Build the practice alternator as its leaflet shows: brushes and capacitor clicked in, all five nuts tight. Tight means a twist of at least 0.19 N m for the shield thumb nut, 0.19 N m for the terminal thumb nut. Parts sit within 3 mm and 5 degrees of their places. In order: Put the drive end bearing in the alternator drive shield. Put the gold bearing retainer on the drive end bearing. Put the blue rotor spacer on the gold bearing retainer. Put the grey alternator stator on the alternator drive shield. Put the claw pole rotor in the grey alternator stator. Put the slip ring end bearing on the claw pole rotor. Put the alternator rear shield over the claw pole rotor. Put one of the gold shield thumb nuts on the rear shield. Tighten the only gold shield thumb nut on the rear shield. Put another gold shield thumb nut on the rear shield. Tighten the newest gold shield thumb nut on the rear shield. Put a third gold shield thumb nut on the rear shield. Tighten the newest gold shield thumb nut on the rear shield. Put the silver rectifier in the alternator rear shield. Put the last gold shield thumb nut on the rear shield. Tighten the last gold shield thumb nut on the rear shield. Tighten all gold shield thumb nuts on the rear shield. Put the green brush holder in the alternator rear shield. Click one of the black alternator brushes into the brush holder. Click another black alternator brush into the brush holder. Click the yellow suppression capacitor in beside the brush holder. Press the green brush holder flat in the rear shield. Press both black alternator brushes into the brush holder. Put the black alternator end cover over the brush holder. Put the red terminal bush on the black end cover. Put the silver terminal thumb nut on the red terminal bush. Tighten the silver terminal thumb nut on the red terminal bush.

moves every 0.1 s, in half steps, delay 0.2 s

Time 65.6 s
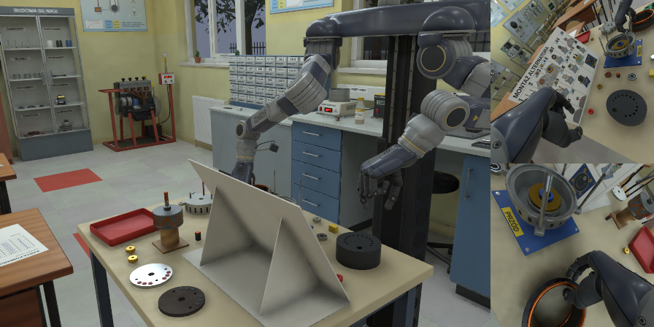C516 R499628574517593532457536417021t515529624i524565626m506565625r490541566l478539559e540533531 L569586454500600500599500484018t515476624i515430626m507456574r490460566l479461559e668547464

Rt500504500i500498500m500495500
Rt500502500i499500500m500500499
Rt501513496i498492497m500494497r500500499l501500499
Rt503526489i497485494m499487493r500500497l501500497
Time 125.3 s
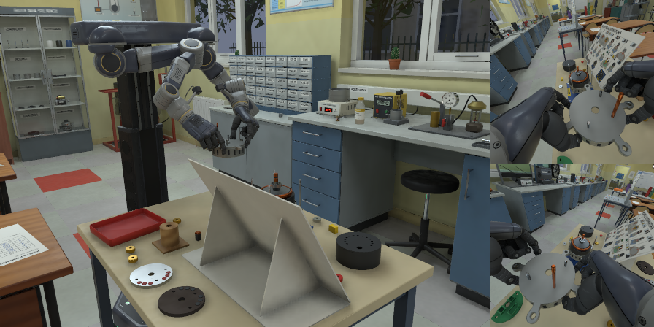C516 R475583574531589533574500432033t511515624i513581625m506545562r490543556l478542551e445506640 L492582593470589465424501565033t509486624i513419625m506455563r490457556l478458551e492570700

B516467542
B512475533
B508483522
B505491511
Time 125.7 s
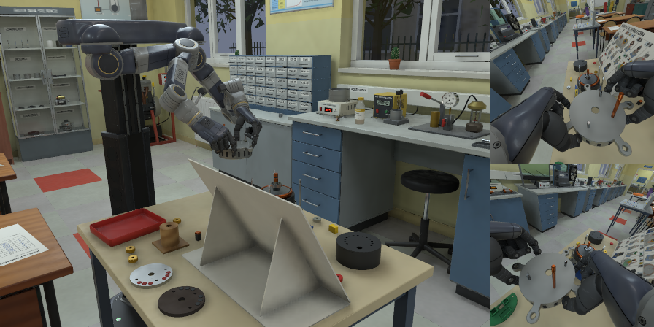C516 R481583568526589537582500443033t511515624i513581625m506545562r490543556l478542551e443506632 L495583589475589461416500555033t509486624i513419625m506455563r490457556l478458551e483570696

hold
hold
hold
hold
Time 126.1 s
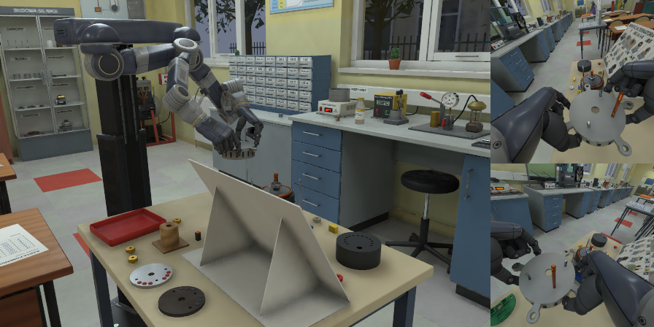C516 R483583567524589538584500446033t511515624i513581625m506545562r490543556l478542551e443506628 L497582588477589460414500551033t509486624i513419625m506455563r490457556l478458551e480570695

hold
hold
R498484498500500500500 L496484498500498500500
R498472498 L496470500
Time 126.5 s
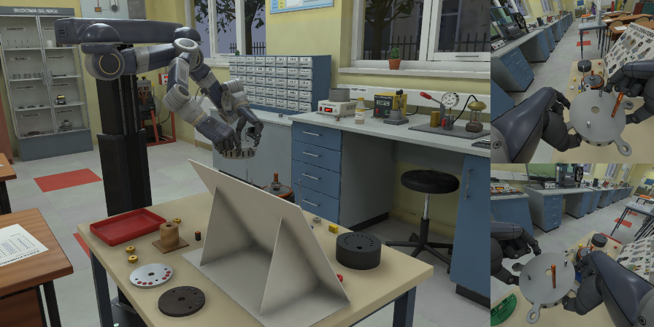C516 R483583567524589538584500446033t511515624i513581625m506545562r490543556l478542551e443506628 L497582589477589460414500551033t509486624i513419625m506455563r490457556l478458551e480570695

R506472497500496498500 L499472490498498500500t509490500
R515480491502492498500t504508500i502492500 L502482478498496500500t502496500i502505500
R524490478502490500500t503506500i502493500m500500501e527496462 L507490466498492500500t502498500i502502500m500500501r500500501l501501501
R533496467502488498500t502505500i502494500r500500501l501500501 L514494457498490500500t503499500i502501501m500500503r500501502l501501502
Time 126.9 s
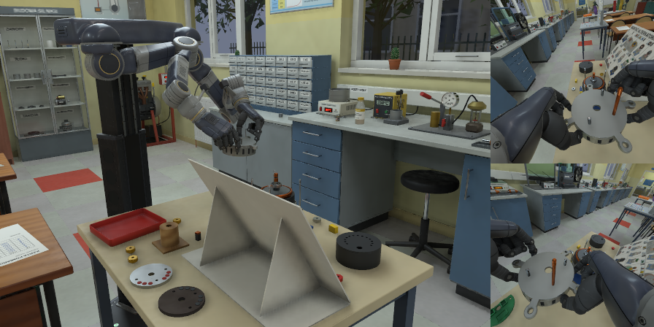C516 R484579566524590537584499446031t516516624i513580625m506545562r490543556l478542551e443504628 L498578589478589460413501550027t513481624i514423625m506455563r490457556l478458551e482569693

R540498457502486498500t502503500i502495500m500499502l501499502 L521498448498488500500i502500501m500501504r500501504l501501503
R544498452502484500500t501502500i502496500m500499503r500499502 L523498444498486500500t504500500m500501504r500501504l500501503e537488445
R547496448502482498500t501501500m500499504r500499503l500499503 L523496440498486500500t503500500i501502500m500501504r500501504l500501503
R545496448502480498500i502497500m500500504r500499503e533514423 L525494440498486500500t503500500m500500504l500501503
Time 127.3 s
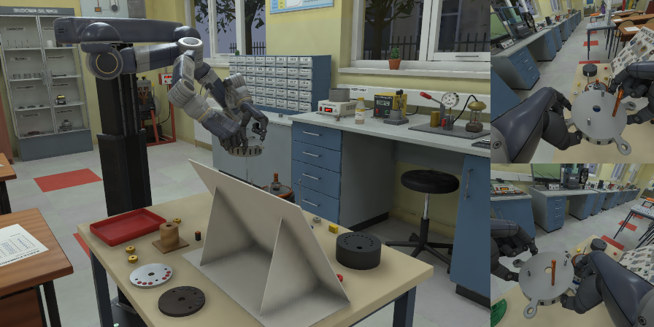C516 R491578556520590539589500453031t515516624i513580625m506544564r490543557l478541552e452507614 L504578580481589458409500542028t512482624i514422625m506456566r490458559l479459553e489566682

R545496448502480498500t501501500r500499503l501499503e529510418 L525494440498484500500t504500500i502502500r500500502
R545496448502482498500t501502500i502496500m500500502e523512420 L525496438500484500500m500500502r500500502l501500502
R545496448502482498500t500503500i502494500l501500500e519514419 L525494438500486498500m500500502
R547496448502482498500t500504500i502493500m500500499r500501499e513514415 L525494438498486498500
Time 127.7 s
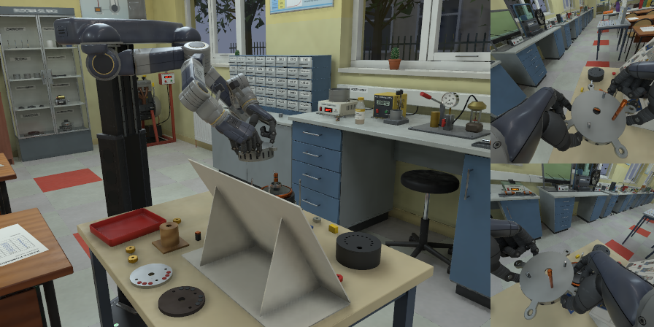C516 R501578543515589542594501465032t515516624i513581625m506544568r490541561l479540555e458510597 L511577568486589456405500530031t511485624i514422625m506456570r490459562l478460557e495561670

R545496450502482498500m500500498r500501498l500501498 L527494438498486500500i501501500r500500501
R542498453502484496500 L525498442500486500500m500500501l500501501
R535510465504486498500t501501500i503495500 L518508451498488498500
R526522474502488498500t501500500i503496500m500500501r500500501l500499501 L513518461498490498500
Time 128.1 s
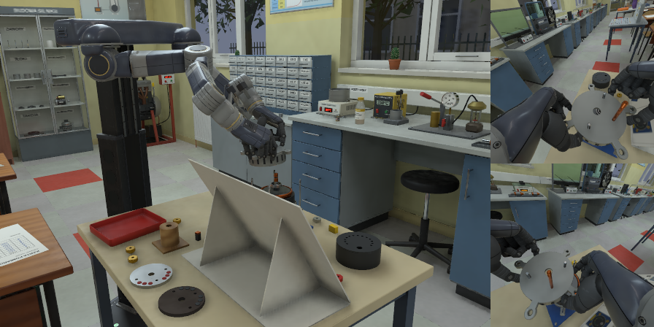C516 R510578530510589544597501476030t514517624i513580625m506544567r490542560l479541554e460513580 L518578555491590456402500520032t511486624i514422625m506456572r490459564l479460558e498557657

R516536483500492498500t502500500i502496500 L510532475t503494500i501503500e496494476
R507544487500496498500t501497500i500502500m500500506r500499503l500499503 L509542489500496498500t500500501i501499500m500500502r500500502l500500501e493502489
R504540496i499502500m500500506r500499503 L504540496t500502500i500499500e490508497
R500520500m500500505 L498522500m500500501r500501501
